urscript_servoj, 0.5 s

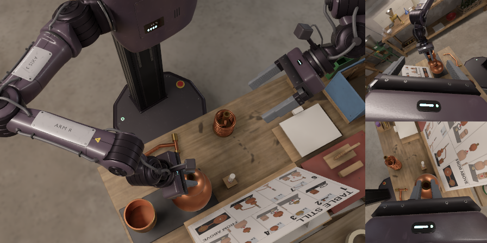R joints 111 59 -109 102 -55 23 71, 543 -182 1060, 20 51 -84, 93 -36 0, 23. L joints 113 33 -81 73 -66 56 27, 536 2 1331, -13 -84 -53, -78 42 -47, 110. Torso joints 759. Base. Camera 721 -323 2022, -32 21 -93, 56 83 -1
servoj([1.9352, 1.0365, -1.9091, 1.7799, -0.9579, 0.4043, 1.2440]) # right
rq_move(201) # right
servoj([1.9719, 0.5756, -1.4200, 1.2770, -1.1579, 0.9769, 0.4795]) # left
rq_move(0) # left
set_torso([0.759])
set_base([0.000, 0.000, 0.0000])

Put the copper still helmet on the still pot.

servoj([1.9297, 1.0380, -1.9101, 1.7811, -0.9537, 0.3982, 1.2429]) # right
rq_move(255) # right
set_base([0.000, 0.000, -0.0001])
